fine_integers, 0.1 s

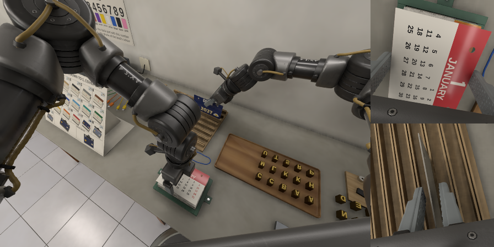R 653 -177 101, 35 45 -82, 77 -64 -2, 20. L 329 -13 75, -1 0 -100, 81 -59 -1, 104. Base. Head -6 50. Camera 128 -9 585, 64 -7 -76, -11 -99 0
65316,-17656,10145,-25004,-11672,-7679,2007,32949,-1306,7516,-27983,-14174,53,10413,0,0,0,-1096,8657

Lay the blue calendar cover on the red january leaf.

65217,-17653,9447,-25004,-11680,-7710,2007,33033,-1376,6798,-28010,-14196,25,9806,-13,-1,1,-1107,8655
